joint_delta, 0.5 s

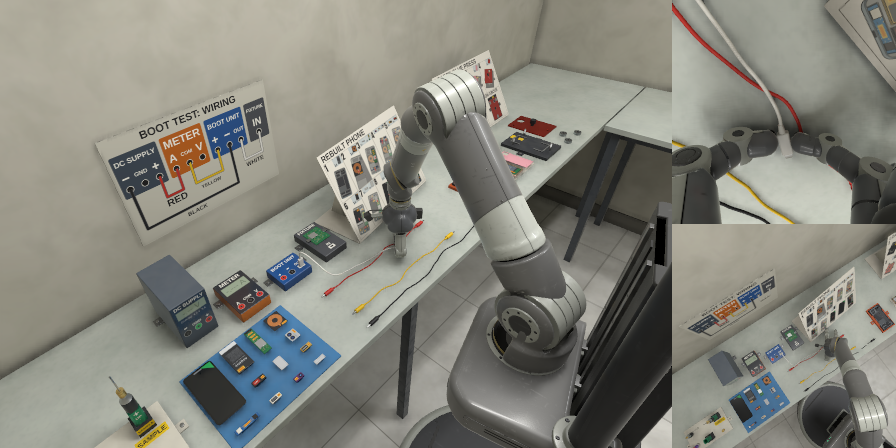R joints 18 35 -21 114 11 37 -3, 467 -305 824, 3 -5 -100, 51 -86 6, 12, tips 0 -18 157, 30 125 157, 0 17 160, -30 125 157. Torso joints 717. Base. Camera 84 592 1721, 43 -64 -63, -85 -52 -6

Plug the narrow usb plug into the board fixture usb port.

R500503501500501499500488t500512494i500493506m500479488r500494505 B500500500
